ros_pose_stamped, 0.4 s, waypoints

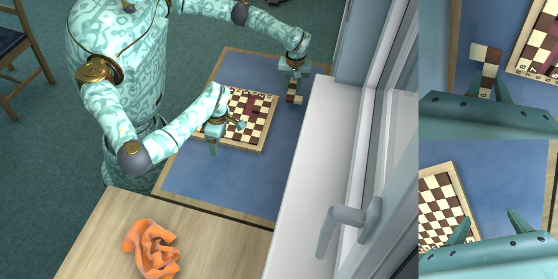R 471 -193 95, 0 1 -100, 0 -100 -1, 81. L 646 151 73, 3 0 -100, -100 -4 -3, 28. Base. Camera 756 -946 1100, -25 58 -78, 94 33 -5
right_pose: {position: {x: 0.4708, y: -0.1933, z: 0.0950}, orientation: {x: -1.000, y: 0.000, z: -0.002, w: 0.004}}
right_gripper: {position: 0.0810}
left_pose: {position: {x: 0.6461, y: 0.1514, z: 0.0726}, orientation: {x: -0.721, y: 0.693, z: -0.011, w: 0.013}}
left_gripper: {position: 0.0282}
base: {forward: 0.0000, left: 0.0000, turn_left: 0.000}

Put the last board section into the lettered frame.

right_pose: {position: {x: 0.4767, y: -0.2174, z: 0.1062}, orientation: {x: -1.000, y: -0.004, z: 0.002, w: -0.002}}
right_gripper: {position: 0.1100}
left_pose: {position: {x: 0.5519, y: 0.0975, z: 0.0712}, orientation: {x: -0.711, y: 0.702, z: -0.032, w: 0.030}}
left_gripper: {position: 0.0183}
